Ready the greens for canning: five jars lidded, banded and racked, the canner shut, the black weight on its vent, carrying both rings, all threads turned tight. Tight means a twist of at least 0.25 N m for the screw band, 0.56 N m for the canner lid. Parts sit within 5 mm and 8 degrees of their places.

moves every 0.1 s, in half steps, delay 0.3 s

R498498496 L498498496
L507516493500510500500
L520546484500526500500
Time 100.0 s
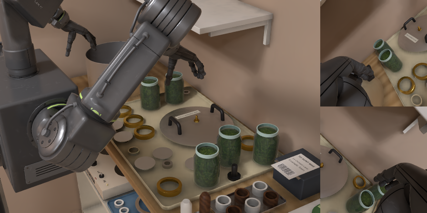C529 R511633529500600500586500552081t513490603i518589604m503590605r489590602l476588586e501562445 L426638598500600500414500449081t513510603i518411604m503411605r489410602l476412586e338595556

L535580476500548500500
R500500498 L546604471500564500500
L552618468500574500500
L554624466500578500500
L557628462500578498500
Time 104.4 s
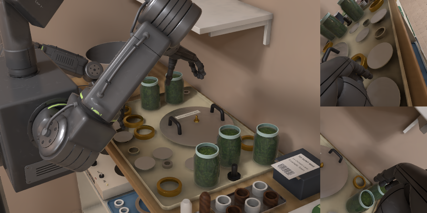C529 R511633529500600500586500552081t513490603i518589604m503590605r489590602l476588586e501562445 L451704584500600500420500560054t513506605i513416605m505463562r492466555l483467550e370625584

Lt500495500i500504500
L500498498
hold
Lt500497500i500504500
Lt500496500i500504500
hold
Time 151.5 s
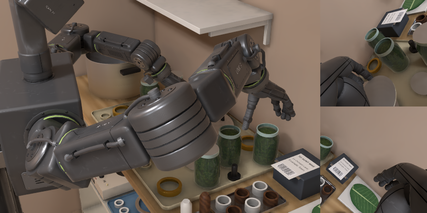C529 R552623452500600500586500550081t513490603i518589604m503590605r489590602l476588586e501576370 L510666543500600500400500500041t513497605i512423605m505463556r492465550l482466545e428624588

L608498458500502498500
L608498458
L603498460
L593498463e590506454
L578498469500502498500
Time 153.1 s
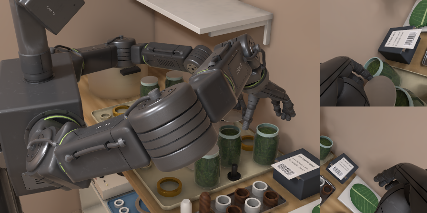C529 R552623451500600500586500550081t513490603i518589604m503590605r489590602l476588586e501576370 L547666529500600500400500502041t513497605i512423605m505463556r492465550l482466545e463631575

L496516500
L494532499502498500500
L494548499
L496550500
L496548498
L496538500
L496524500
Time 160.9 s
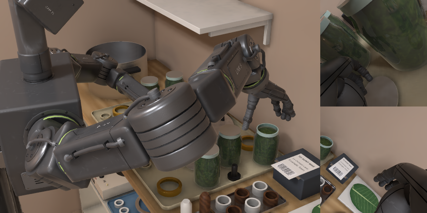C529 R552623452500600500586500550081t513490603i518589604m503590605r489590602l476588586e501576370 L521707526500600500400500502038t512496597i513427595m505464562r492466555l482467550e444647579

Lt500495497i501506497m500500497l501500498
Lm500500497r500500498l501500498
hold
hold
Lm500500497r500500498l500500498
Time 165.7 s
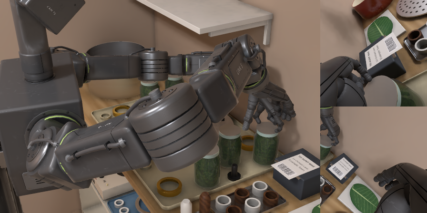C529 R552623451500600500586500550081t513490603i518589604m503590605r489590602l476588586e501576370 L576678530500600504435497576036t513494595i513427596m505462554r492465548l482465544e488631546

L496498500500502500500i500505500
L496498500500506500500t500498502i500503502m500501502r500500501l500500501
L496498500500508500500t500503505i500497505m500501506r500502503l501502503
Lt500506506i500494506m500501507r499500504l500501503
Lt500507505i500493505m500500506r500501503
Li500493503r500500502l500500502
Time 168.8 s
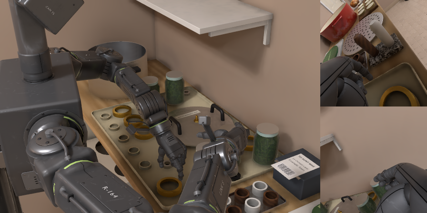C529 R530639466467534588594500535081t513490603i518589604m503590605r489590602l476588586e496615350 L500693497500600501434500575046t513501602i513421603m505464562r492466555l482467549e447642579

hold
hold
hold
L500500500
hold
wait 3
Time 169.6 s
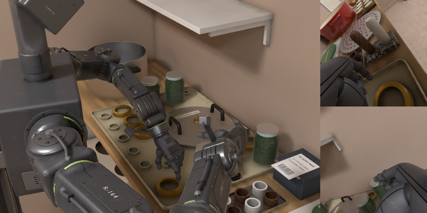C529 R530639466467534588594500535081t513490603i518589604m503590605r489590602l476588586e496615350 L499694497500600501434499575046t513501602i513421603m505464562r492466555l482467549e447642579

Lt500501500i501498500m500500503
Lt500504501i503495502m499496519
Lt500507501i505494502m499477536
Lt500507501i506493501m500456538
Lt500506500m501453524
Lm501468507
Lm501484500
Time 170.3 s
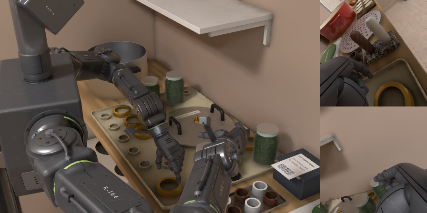C529 R530639466467534588594500535081t513490603i518589604m503590605r489590602l476588586e496615350 L499694497500600501434499575059t513506603i517415605m504454590r492466555l482467549e447642579

hold
L498500500m500497500
L500514500
L500528500498502500500
L500542500e501512494
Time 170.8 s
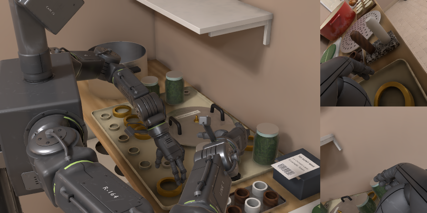C529 R530639466467534588594500535081t513490603i518589604m503590605r489590602l476588586e496615350 L499694497500600501434499575081t513511603i520411604m505411605r492466555l482467549e447643579

L500548500
L498546500
L498538500
L498524500
hold
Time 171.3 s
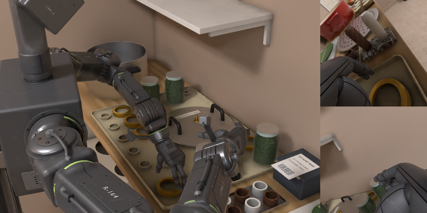C529 R530639466467534588594500535081t513490603i518589604m503590605r489590602l476588586e496615350 L500701497500600500435500576081t513511603i520411604m505411605r492466555l482467549e447645578

hold
hold
hold
Lt500495501i500505501m500505500
hold
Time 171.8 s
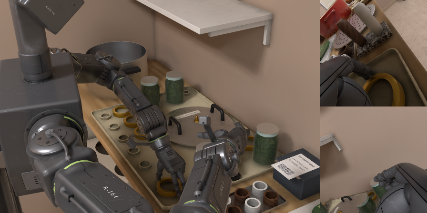C529 R530639466467534588594500535081t513490603i518589604m503590605r489590602l476588586e496615350 L500705497500600500435500576081t513511603i520411604m505411605r492466555l482467549e447646578

Lt500495501i500506501m500505500
Lt500493500i500505500m500505500
Li500504500m500505500
Lt500497500i500501500m500505500
Lt500501500i500499500m500505500
Lt500484501i500507501m500506500r500500499
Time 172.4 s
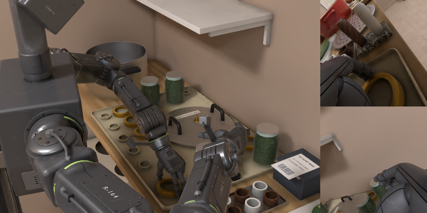C529 R530639466467534588594500535081t513490603i518589604m503590605r489590602l476588586e496615350 L500705497500600500435500576072t513503604i520419605m505418605r492466555l482467549e447646578

Lt501468499i499515501m500512499r500500497l501500498
Lt502456494i499521500m500518498
L498488500m500519498
L498468500500498500500i498521500m500520498r500500498l500500498
L502440502500494500500r500500498
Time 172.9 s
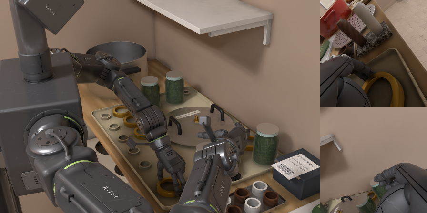C529 R530639466467534588594500535081t513490603i518589604m503590605r489590602l476588586e496615350 L500705497500600500435500576068t513500605i520420606m505420605r492466553l482467548e447646578

L506410503500490500500r500500498l500500498
L513388506500480500500
L523374511500470500500r500500498l500499498
L533374514500462500500e528450505
L542382517500456500500
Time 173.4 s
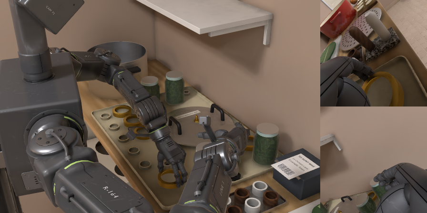C529 R530639466467534588594500535081t513490603i518589604m503590605r489590602l476588586e496615350 L501693498500600500431500572068t513500605i520419605m505420605r492466551l482467546e447642579

L548402516500452500500r500499498l500499498
L554422517500450500500
L558444517500450500500e546474483
L561462515500450498500e549466482
L563476515500450498500r499499499e549458482
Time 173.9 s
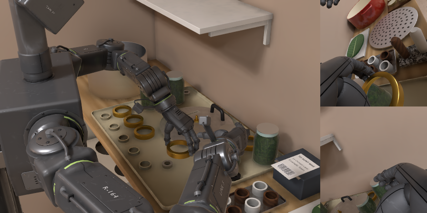C529 R530639466467534588594500535081t513490603i518589604m503590605r489590602l476588586e496615350 L510671501500600500413500549068t513500605i520419605m505420605r492465548l482465543e454634579

L563486515500450498500e549454480
L559492515500454500500e547456475
L553496512502460500500e543460477
L539498509502470498500e532468482
L522498505500482498500e520486486
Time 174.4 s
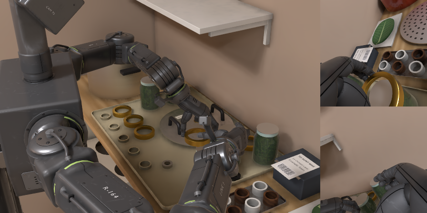C529 R530639465467534588594500535081t513490603i518589604m503590605r489590602l476588586e496615350 L523665504500600499401500516068t513500605i520419605m505420605r491464547l482465542e463626575

Le509492493
hold
hold
hold
L494518501502500500500e502496498
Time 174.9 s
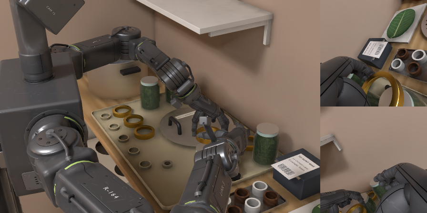C529 R530639465467534588594500535081t513490603i518589604m503590605r489590602l476588586e496615350 L528665505500600499400500502068t513500605i520419605m505420605r491464547l482465542e468622573

L492534501502498500500e502498498
L492550501e504494496
L494556501e504498496
L496552502e504500496
L496542502
L496526502
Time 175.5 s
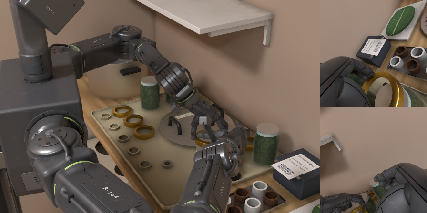C529 R530639465467534588594500535081t513490603i518589604m503590605r489590602l476588586e496615350 L527671505500600500400500501068t513500605i520419605m505420605r491464547l482465542e468621573

hold
hold
hold
L498502502500520500500
L500502502500544500500
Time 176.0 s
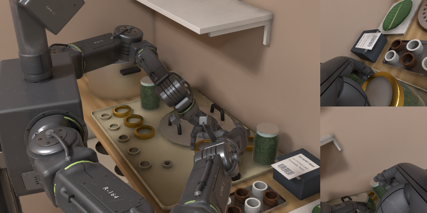C529 R530639465467534588594500535081t513490603i518589604m503590605r489590602l476588586e496615350 L527677505500600500400500501068t513499605i520419605m505420605r491464547l482465542e468622572

L500502502500570502500
L500502504500586502500
L500502504500598500500e478472518
L500502504498602500500t502461494i499523500r500499500
L502502504498604500500
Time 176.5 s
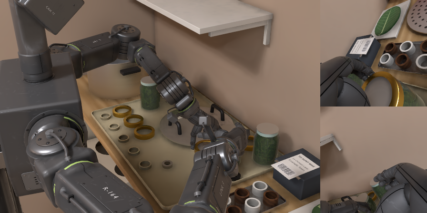C529 R530639465467534588594500535081t513490603i518589604m503590605r489590602l476588586e496615350 L527677505500600501403499526068t513499605i520419605m505420605r491464547l482465542e464621575

L502502504498604500500
L502502502498604500500
L502502502498606500500
L502502500498606500500
L502502500500606502500
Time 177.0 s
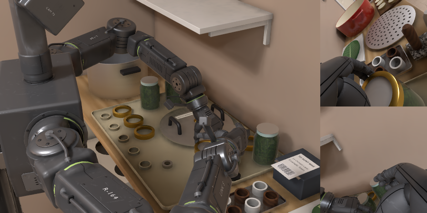C529 R530639465467534588594500535081t513490603i518589604m503590605r489590602l476588586e496615350 L527678506500600501443499582067t514499605i520419605m505419605r491464547l482465542e464618576

L502502498500604502500e563522445
L502502498500596502500e561508443
L500502496500574500500e552492452
L500500498500548500500t500461494
L498492498500526500500e518480482
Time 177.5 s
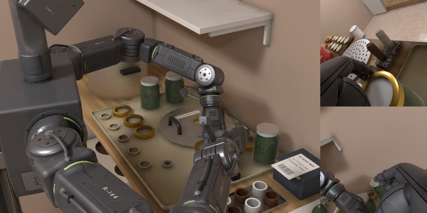C529 R530639466467534588594500535081t513490603i518589604m503590605r489590602l476588586e496615350 L528678506500600501512499599067t514499605i521419605m505419605r491464547l482465542e474624567

L498482500e511476489
L498468500e509462495
L498456500e504456496
L496460500e502464498
L496472500
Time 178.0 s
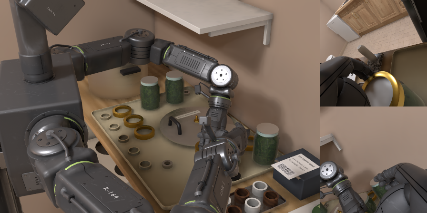C529 R531639466467534588594500535081t513490603i518589604m503590605r489590602l476588586e496615350 L529677506500600500539500592067t512499605i521419605m505419605r491464547l482465542e478620563

L496482500
hold
hold
hold
hold
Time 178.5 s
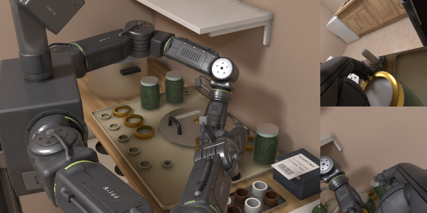C529 R531639465467534588594500535081t513490603i518589604m503590605r489590602l476588586e496615350 L529672506500600500539500592067t512499605i521419605m505419605r491464547l482465542e478615563

hold
hold
L496494500
hold
hold
Rt500499500i500501500 Lt503461494i497523500
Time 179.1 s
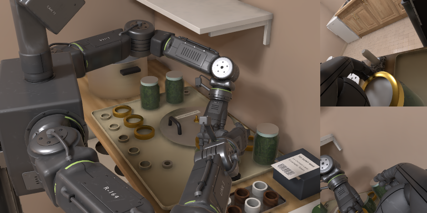C529 R531639465467534588594500535081t513490603i518589604m503590605r489590602l476588586e496615350 L529671506500600500539500592067t512499605i521419605m505419605r491464547l482465542e478615563

Rt500494498i500507497m500504498r500502499
Rt500487493i500515492m500511494r500508496l500504497
Rt499483489i500518489m500514491r500513492l499510492
Rt499485488i500515488m500514490r500514491l499513489
Ri500508492m500512490r500513490l498514487
Ri500505494m500508494
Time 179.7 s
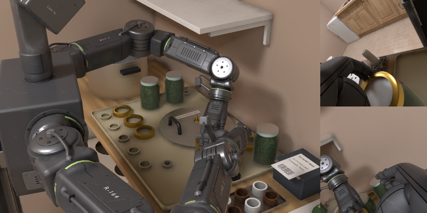C529 R531639465467534588594500535081t512478598i518600599m503599600r489597599l477590584e496615350 L529671506500600500539500592067t513499605i520419605m505420605r491464547l482465542e478615563

Rt501498498r500506495
Rl499503496
Rt501504504i500493505m500494505r500493505l501495505 L489492495500492500500
Rt500510508i500488509m500488509r500488509l502495505 L478486485500478500500
Rt500508508i500498501m500499500r500494505l501497503 L461484475500460500500
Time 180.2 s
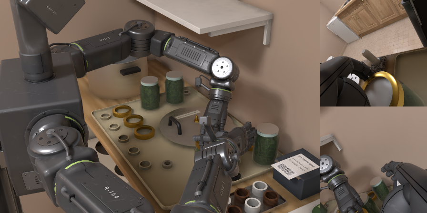C529 R531639465467534588594500535081t512469589i518610590m503611591r489611588l475604572e496615350 L529671506500600500539500592067t513499605i520419605m505420605r491464547l482465542e478615563

Rt500507504i500497501m500499499r500496503l500499501 L446484463500444498500e455476541
Rt500498499i500496503m500496503r500497502l500499501 L438488458500432498500e451466540
Rt500499499i500497503m500496504 L437490454500424500500e451456537
Rt500500499i500497503m500496504 L441488455498420500500e459446525
Rt500503502i500498501m500497502 L447486457498418500500e468434512
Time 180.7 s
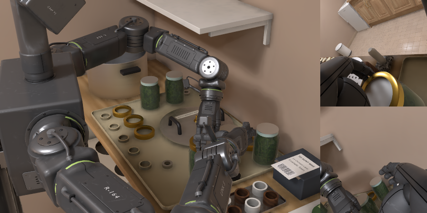C529 R531639466467534588594500535081t513478597i518602596m503604595r489601596l477597579e496615350 L522670501500600501512499599067t513499605i520419605m505420605r491464547l482465542e472612570

Rt500504503i500497502m500498501 L456476463496418500500e476422499
Rt500511505i500492503m500495502 L471466472496418500500
Rt500501500i500499500m500499500 L489448487496418500500
Rt500499499i500502499 L508434503498416500500t501462494i498524500m501521498
R492504513500502500500 L518426516498420500500
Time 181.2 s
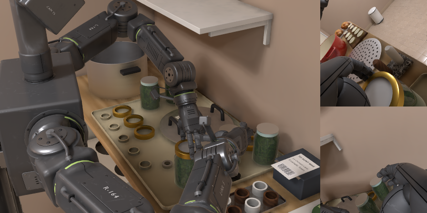C529 R531639466467534588594500535081t513481599i518596600m503599600r489599597l477596580e496615350 L512668493500600501457499590067t513499605i520419605m505420605r491464547l482465542e465598572

R486510533500506500500 L519426526498428500500
R480516550502512500500 L517430530498436500500
R475522572504520498500 L508432535500438500500
R469528595508526499500 L497432540500432500500
R462532614512532499500e559636614 L487432543500424498500e468456496
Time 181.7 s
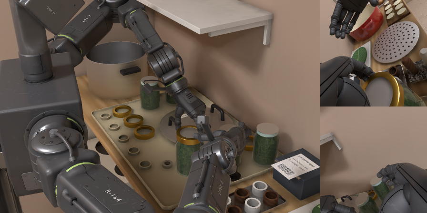C529 R529641469469534589595501533081t512481598i518598599m503598600r489599597l477596580e499620352 L515655496500600500417500556067t513500605i520420605m505420606r491464547l482465542e460588571

R453534625514536500500e555644644 L476434546500420498500e469452492
R435528619512540499500e539642660 L470436547500418498500e471450489
R408518598510544501500e516640671 L466436546500418500500e472452485
R402510583506540501500e486636670 L469440545502426500500e472450481
R416510579504530500500e463626659 L473444539502436500500e471446474
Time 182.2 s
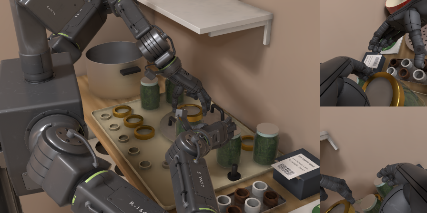C529 R523647491488529595599499513081t512481598i518598599m503598600r489599597l477596580e509646373 L513643504500600500400500508067t513500605i520420605m505420606r491464547l482465542e454580571

R444514582e447606637 L480456530502452500500e475452475
R472518583e455572609 Le484468482
R490516567e471540575
R497510542e487516543
R498504518500500500500e496504518
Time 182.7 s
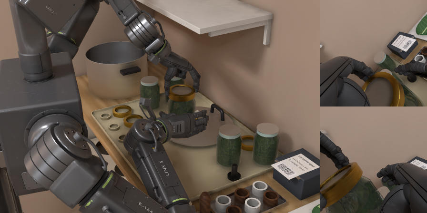C529 R510650509507526596600499493081t512481598i518598599m503598600r489599597l477596580e504670403 L509633512500600500406500467067t512500605i520420605m505420606r491464547l482465542e448571567

hold
R496500498
hold
hold
hold
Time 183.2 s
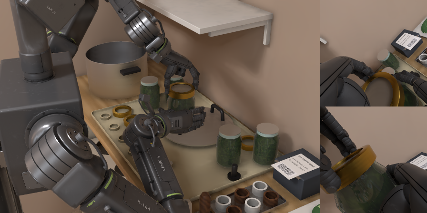C529 R510652515507526596600500493081t512481598i518598599m503598600r489599597l477596580e502672409 L509633512500600500406500466067t512500605i520420605m505420606r491464547l482465542e448570567

R498498496
R499498494 L500496496
hold
hold
L498494496
hold
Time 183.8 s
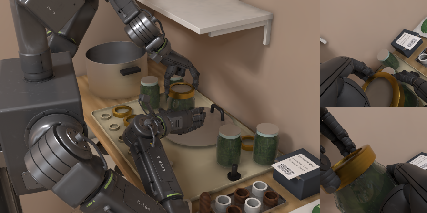C529 R510652514507526596600500493081t512481598i518598599m503598600r489599597l477596580e502672408 L509633512500600500406500466067t512500605i520420605m505420606r491464547l482465542e448570567

hold
Rt500502501i500496502m500498501r500497502l500498502
Rt500504503i500494504m500496503r500495503l500496503
Rm500496503r500495503
Ri500494504m500496503r500495503l500494504
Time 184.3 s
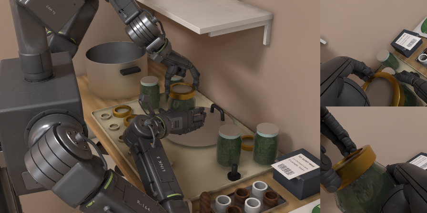C529 R510652514507526596600500493081t512481598i518598599m503598600r489599597l477596580e502672408 L509633512500600500406500466067t512500605i520420605m505420606r491464547l482465542e449570567

Rt500505502i500494502m500495502r500495502
Rt500508503i500498501m500495502r500495502l500496503
Rt500503501m500495502r500495501l500497502
Rm500496501r500495500
Rm500496500r500495500l500497502
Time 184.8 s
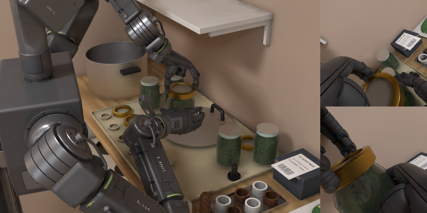C529 R510652514507526596600500493081t512485601i517590604m503592604r490591601l477589585e502672408 L509633512500600500406500466067t512501604i520421606m505421606r491464547l482465542e448570567

Rm500495500r500495500l500499501
Rm500494500r500494500 Lt504460494i498522500m501519497
Rm500494500r500495500l500498501
Rm500495500r500495500l500496502
Rm500495500r500494500
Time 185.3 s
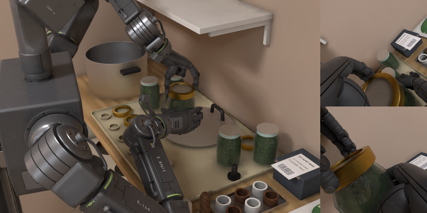C529 R510652514507526596600500493081t512487602i517592603m503585605r490583602l477586587e502672408 L509633512500600500406500466067t512501604i520421606m505421606r491464547l482465542e448570567

Rm500494500r500499500
Rl500498501
Rt500506502i500495502m500499500r500499500l500498501
Rt500516504i500490503m500497500r500497500
Rt500527504i500485504m500493500r500496501
Rt501527503i500486504m500491500r500495501
R498500498500498500500t501529503i500484502m500485498r500493501l500498501 L496494498500502500500
